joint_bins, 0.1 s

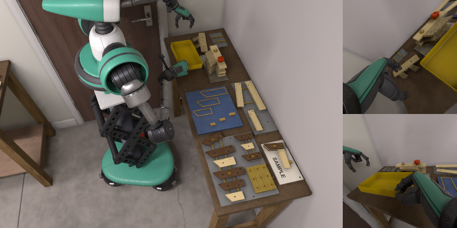R joints 15 36 -62 123 -21 -44 110, 377 64 956, 24 74 -63, 97 -16 18, 0, tips 16 41 124, 24 54 125, 6 51 125, -10 43 56, -22 42 51. L joints 33 61 -30 97 68 -61 -4, 528 327 1000, -1 0 -100, -92 40 1, 67, tips 15 -6 124, 24 -88 125, 7 -88 125, -10 -40 66, -21 -39 60. Torso joints 363. Base. Camera -76 -977 2033, 20 55 -81, 92 -40 -4

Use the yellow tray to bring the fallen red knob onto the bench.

128 127 128 127 128 128 128 0 128 128 128 128 128 128 128 128 128 128 128 128 128 128 128 128 128 128 127 128 128 127 177 128 128 128 128 128 128 128 128 128 128 128 128 128 128 128 128 120 124 127
